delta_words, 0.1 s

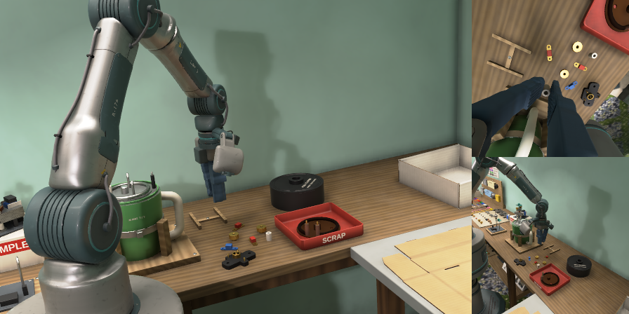R -100 571 1444, 0 100 -1, 46 -1 -89, 12. Camera 681, -3 31 95, 100 10 0

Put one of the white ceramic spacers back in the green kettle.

R left 24 up 59 near 6 cw 4 close 4
